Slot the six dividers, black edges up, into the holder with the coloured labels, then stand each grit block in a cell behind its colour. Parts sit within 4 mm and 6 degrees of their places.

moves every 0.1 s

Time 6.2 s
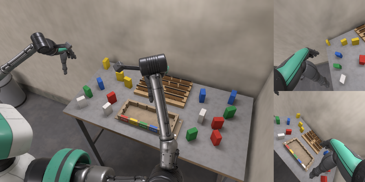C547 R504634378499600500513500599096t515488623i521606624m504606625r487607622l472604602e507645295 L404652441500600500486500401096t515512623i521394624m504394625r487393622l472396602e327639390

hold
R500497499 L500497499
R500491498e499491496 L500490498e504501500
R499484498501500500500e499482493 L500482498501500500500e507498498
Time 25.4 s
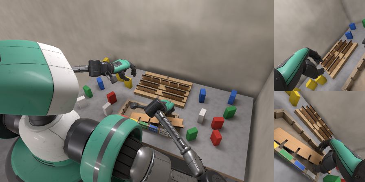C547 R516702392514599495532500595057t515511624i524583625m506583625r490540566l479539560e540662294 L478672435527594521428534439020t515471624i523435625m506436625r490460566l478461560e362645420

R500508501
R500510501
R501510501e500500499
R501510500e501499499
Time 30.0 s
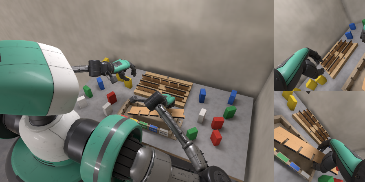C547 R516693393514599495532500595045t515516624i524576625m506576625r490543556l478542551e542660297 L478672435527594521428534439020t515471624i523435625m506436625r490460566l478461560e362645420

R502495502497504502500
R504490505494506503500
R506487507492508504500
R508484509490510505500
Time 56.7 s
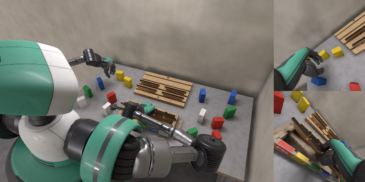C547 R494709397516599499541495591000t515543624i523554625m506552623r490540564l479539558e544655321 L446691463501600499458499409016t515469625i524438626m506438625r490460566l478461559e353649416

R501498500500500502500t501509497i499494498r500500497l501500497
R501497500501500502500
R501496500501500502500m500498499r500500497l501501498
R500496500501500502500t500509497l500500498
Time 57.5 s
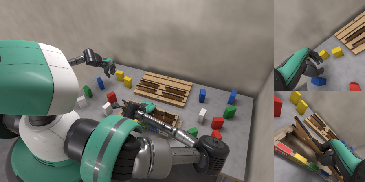C547 R494708397511599501541495591000t516543624i523553625m506553624r490541559l479540553e545653319 L446691463501600499458499409016t515469625i524438626m506438625r490460566l478461559e353649416

hold
Rr499501499l500501499
R500499500
R500496500
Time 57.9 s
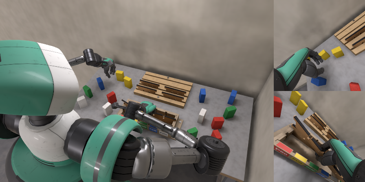C547 R494707397511599500541495591000t516543623i524553625m506553623r490542557l478541551e545653319 L446691463501600499458499409016t515469625i524438626m506438625r490460566l478461559e353649416

R500493500
R500489500
R500486500e502493504
R500485500
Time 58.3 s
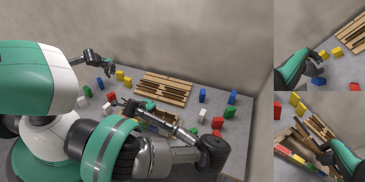C547 R494703397511599501541495591000t516543623i524553625m506553623r490542557l478541551e546652319 L446691463501600499458499409016t515469625i524438626m506438625r490460566l478461559e353649416

R500486500
R501489501499501500500
R502493502499502500500
R504496506498504500500t499507498i499496499m500498500r500501499
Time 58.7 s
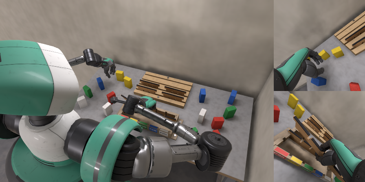C547 R494699397511599500542496590000t516543623i524553625m506553623r490542557l478541551e546650321 L446691463501600499458499409016t515469625i524438626m506438625r490460566l478461559e353649416

R507497509497506501500t499508497i499495498
R509499512496508502500m500498499
R511500514496510503500t499508497r500500499
R513501516495511503500
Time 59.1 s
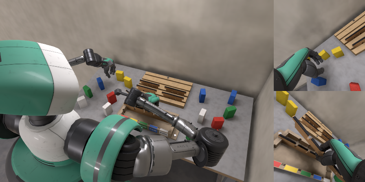C547 R498699402507599493554502584000t515544623i524553625m506552623r490543557l478541551e545651325 L446691463501600499458499409016t515469625i524438626m506438625r490460566l478461559e353649416

R514501517495512503500
R515502518495513503500t499506498i499496499m500499500
R515502518495514504500
R515503518495513504500
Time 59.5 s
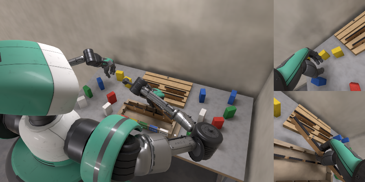C547 R504700408501599485566511574000t515544624i524553625m506553624r490543556l478541551e542652331 L446691463501600499458499409016t515469625i524438626m506438625r490460566l478461559e353649416

R515503518495513504500e494498514
R515505517496512504500
R514505515497511504500
R511506512497509504500t499508497i498495498m500498499
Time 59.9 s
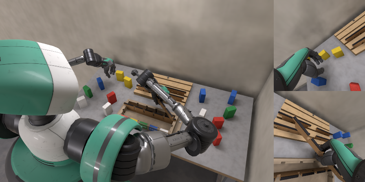C547 R510702416490597479578520559000t515544624i524553625m506552624r490543556l478541551e540652336 L446691463501600499458499409016t515469625i524438626m506438625r490460566l478461559e353649416

R508504509498507503500
R505502507499505502500
R504501504500503501500 L500499500
hold
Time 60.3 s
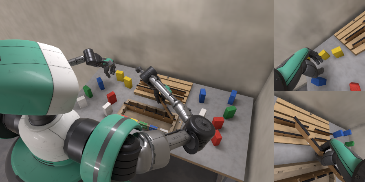C547 R512703418486597478581524554000t515544623i523553625m507552624r490543556l478541551e538652338 L447691463501600499458499409016t515469625i524438626m506438625r490460566l478461559e353649416

hold
hold
R500501500
R500502500
R500503500
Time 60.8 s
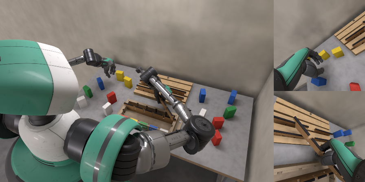C547 R512704418486597478581523554000t515544623i523553625m507552624r490543556l478541551e538652338 L447691463501600499458499409016t515469625i524438626m506438625r490460566l478461559e353649416

R500504500
R500505500
R499505500
R499504500
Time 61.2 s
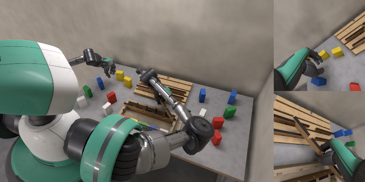C547 R512706418486597478581523554000t515544623i523553625m507552624r490543556l478541551e538653338 L447691463501600499458499409016t515469625i524438626m506438625r490460566l478461559e353649416

R500503500
hold
hold
Rt500496500i500502500m499503500l501500500
Rt501497499
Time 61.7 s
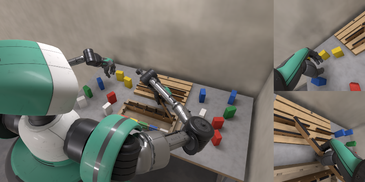C547 R512707418486597478581523554000t515544623i523553625m507552624r490543556l478541551e538653338 L446691463501600499458499409016t515469625i524438626m506438625r490460566l478461559e353649416

Rt501498499i500503500
Rt500496500m499503500
Rt499496501i499503500
Rt499496502m499503500
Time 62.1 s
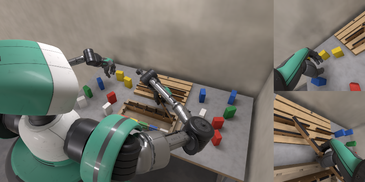C547 R512707418486597478581523554001t516540623i523556625m505556624r490543556l479541551e538654338 L447691463501600499458499409016t515469625i524438626m506438625r490460566l478461559e353649416

Rt499497501i499503500m499503500
hold
Ri499503500m500503500
Rm500503500
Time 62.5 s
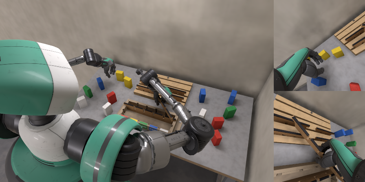C547 R512707418486597478581523554008t515536624i522559625m504560624r490543556l479541551e538654338 L447691463501600499458499409016t515469625i524438626m506438625r490460566l478461559e353649416

Ri499503500m500504500
Rm500504501
Ri499503500m500505502
Rm500505502
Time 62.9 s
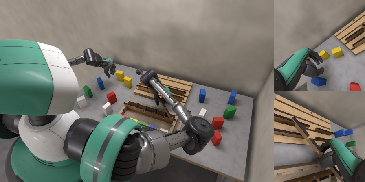C547 R512707418486597478581523554012t515536624i521562625m504564624r490543556l479541551e538654338 L447691463501600499458499409016t515469625i524438626m506438625r490460566l478461559e353649416

Ri500503500m500504501
Ri500503500
Ri500503500
Ri500504500
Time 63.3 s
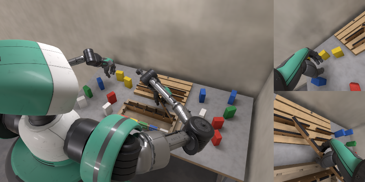C547 R512707418486597478581523554016t515536624i521566625m504568625r490543556l479541551e538654338 L447691463501600499458499409016t515469625i524438626m506438625r490460566l478461559e353649416

Ri500504501
Ri500504501
hold
hold
R499497499
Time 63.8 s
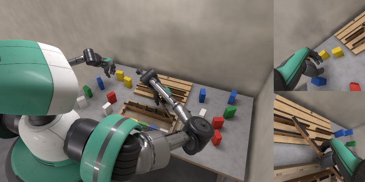C547 R512707418486597478581523554019t515536624i521571626m504568625r490543556l479541551e538654338 L447691463501600499458499409016t515469625i524438626m506438625r490460566l478461559e353649416

R499494499
R500492500
R500492500
R500492500500501500500
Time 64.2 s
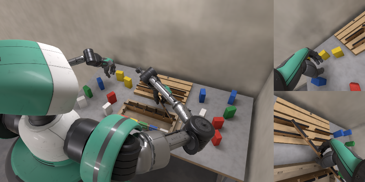C547 R512704418486597479581523554019t515536624i521571626m504568625r490543556l479541551e538653338 L447691463501600499458499409016t515469625i524438626m506438625r490460566l478461559e353649416

R500492500501502499500
R500491500502502498500
R500490499503503498500
R501489499504505497500
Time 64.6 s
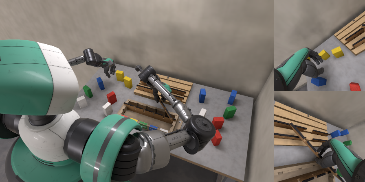C547 R512700418488598482584520551019t515536624i521571626m504568625r490543556l479541551e538652338 L447691463501600499458499409016t515469625i524438626m506438625r490460566l478461559e353649416

R501490498505506496500
R500491498506506496500
R500492498507507495500
R500492499506507495500
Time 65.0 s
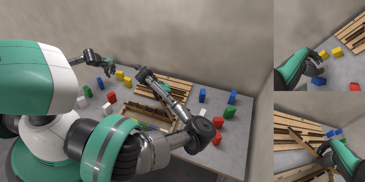C547 R512697418492599491588511545019t515536624i521571626m504568625r490543556l479541551e539652337 L447691463501600499458499409016t515469625i524438626m506438625r490460566l478461559e353649416

R500493499506507495500
R500495499505506496500
R500497499504505497500e501498502
R500498499502503497500
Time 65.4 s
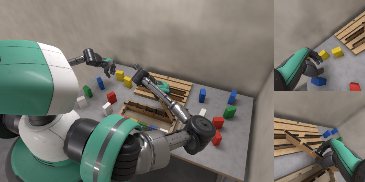C547 R513695418498600499593502538019t515536624i521571626m504568625r490543556l479541551e539652338 L447691463501600499458499409016t515469625i524438626m506438625r490460566l478461559e353649416

R501498500502502498500
hold
hold
hold
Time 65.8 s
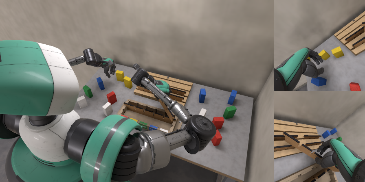C547 R513694418500600500593500537019t515536624i521571626m504568625r490543556l479541551e539652338 L447691463501600499458499409016t515469625i524438626m506438625r490460566l478461559e353649416

hold
hold
Rt500502501i503495500m502496500r500497510l500498509
Rt500503501i503494500m502495500
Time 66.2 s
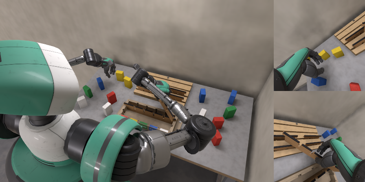C547 R513694418499600500593501537018t515536624i521570626m505568625r490542558l479541552e539652338 L447691463501600499458499409016t515469625i524438626m506438625r490460566l478461559e353649416

Rt500503500i502494500m502495500
R501500500t501506500i501493500m501495500
Ri500493500m500495500
Rt500504500i500493500m500494500
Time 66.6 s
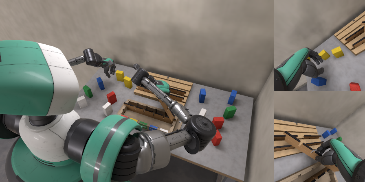C547 R513694418499600500593501537004t515541625i524560626m507561626r490540566l478539560e539652338 L447691463501600499458499409016t515469625i524438626m506438625r490460566l478461559e353649416

Rt500501499i500493499m500494499
Rt500504498i500497499m500499499
Rt501509496i499497498m500499498r500500498l501500498
Rt502515495i499496498m499498498r500500497
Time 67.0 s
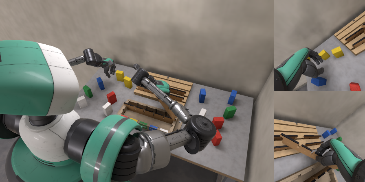C547 R513694418499600500593501537002t515542624i524558626m507560625r490540565l479539559e539652338 L447691463501600499458499409016t515469625i524438626m506438625r490460566l478461559e353649416

Rm499495498l501500497
R500499500t502511496i499494498r500500497l501500497
R500497500m500494498r500500497
R500494500l500500498
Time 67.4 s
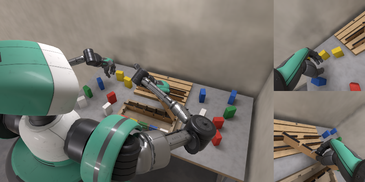C547 R513694418499600500593501537002t515543624i524559626m506560625r490540562l479539556e539652338 L447691463501600499458499409016t515469625i524438626m506438625r490460566l478461559e353649416

R500491500r500500497l500500498
R499489499
R498489498499498499500r500501497l500501498
R497491497499496499500
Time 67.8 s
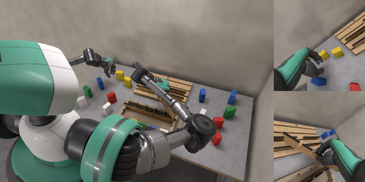C547 R513690418500600499592500538002t515542624i524559625m507559625r490540559l478540553e539651338 L447691463501600499458499409016t515469625i524438626m506438625r490460566l478461559e353649416

R495495493500493500500r500501498l500501498
R492498490500490500500
R488500486500486500500
R485500483500483500500r500501499l500501499
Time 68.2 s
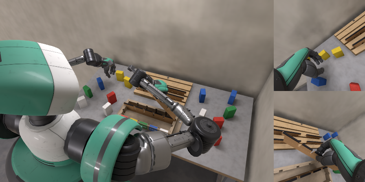C547 R510689414501600499587500550002t515542624i524559625m507559625r490541557l478541552e541650335 L447691463501600499458499409016t515469625i524438626m506438625r490460566l478461559e353649416

R484500482500481501500
R484500481500481501500
R484500481500481500500r500501499
R484500481500481500500e509492481
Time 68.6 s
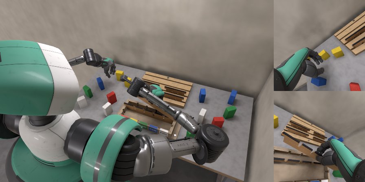C547 R502689406501600500568500574002t515542624i524559625m507559625r490542556l478542551e545649327 L447691463501600499458499409016t515469625i524438626m506438625r490460566l478461559e353649416

R484499482500481500500
R485499483500482500500
R486502485499484500500
R490504488499487501500
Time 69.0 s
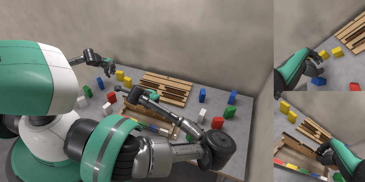C547 R497689400501600500550500587002t515542624i524559625m507559625r490542556l478542551e548646320 L447691463501600499458499409016t515469625i524438626m506438625r490460566l478461559e353649416

R493507492500491501500
R496509495500495500500
R498510497500498500500
R499510499
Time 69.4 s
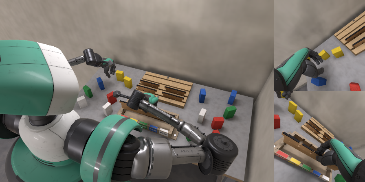C547 R495694397501600500542500591002t515542624i524559625m507559625r490542556l478542551e548647317 L447691463501600499458499409016t515469625i524438626m506438625r490460566l478461559e353649416

R500507500
R500504500
hold
R500500500
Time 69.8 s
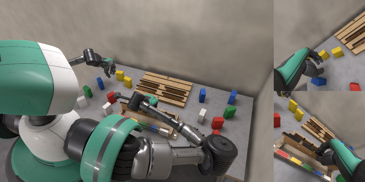C547 R495695397500600500542500591002t515542624i524559625m507559625r490542556l478542551e548647316 L447691463501600499458499409016t515469625i524438626m506438625r490460566l478461559e353649416

hold
hold
R500501499502500499500
R499502498503501499500
R499504497505502498500
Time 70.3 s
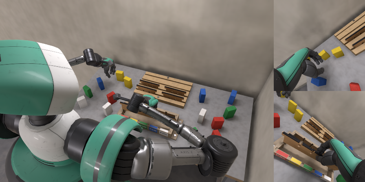C547 R495696397501600502542498590002t515542624i524559625m507559625r490542556l478542551e548648316 L447691463501600499458499409016t515469625i524438626m506438625r490460566l478461559e353649416

R498505497505502498500
R498504497505501498500
R499503498504501498500
hold
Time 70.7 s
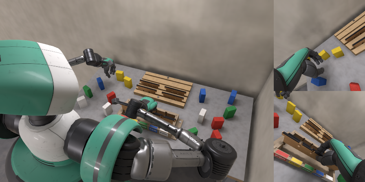C547 R494698396504600508544490589002t515542624i524559625m507559625r490542556l478542551e547649314 L447691463501600499458499409016t515469625i524438626m506438625r490460566l478461559e353649416

hold
hold
R499500500
hold
R499501500
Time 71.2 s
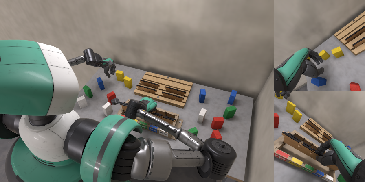C547 R494698396505599509544490589002t515542624i524559625m507559625r490542556l478542551e547650314 L447691463501600499458499409016t515469625i524438626m506438625r490460566l478461559e353649416

R500502500
R500503500
R500503499
R500503499
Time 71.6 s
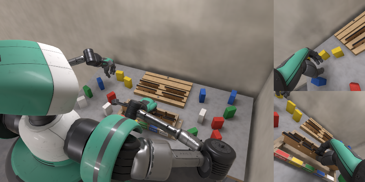C547 R494699396505599509545490589002t515542624i524559625m507559625r490542556l478542551e547650314 L447691463501600499458499409016t515469625i524438626m506438625r490460566l478461559e353649416

R500502500
R500501500
hold
hold
R500501500
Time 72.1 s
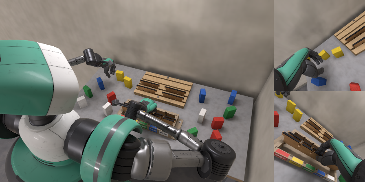C547 R494700396505599509545490589002t515542624i524559625m507559625r490542556l478542551e547650314 L447691463501600499458499409016t515469625i524438626m506438625r490460566l478461559e353649416

R500504499500501500500
R500511499
R500517500e499503500
R500517500
